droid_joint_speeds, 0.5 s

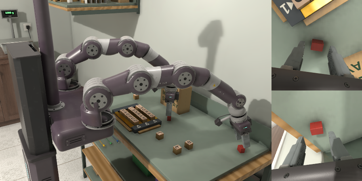R joints 22 71 3 49 -1 37 3, 648 -428 877, 30 -14 -94, 40 91 0, 52. L joints -25 56 20 52 0 52 -16, 540 -36 873, -1 0 -100, 65 76 0, 52. Torso joints 721. Base. Camera -261 -966 1526, 49 78 -40, 85 -53 2

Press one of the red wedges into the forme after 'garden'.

[0.00, 0.00, 0.00, 0.00, 0.00, 0.00, 0.00, 0.45, 0.01, 0.05, 0.00, -0.03, 0.00, -0.03, -0.01, 0.53, 0.000, 0.000, 0.000, 0.000]
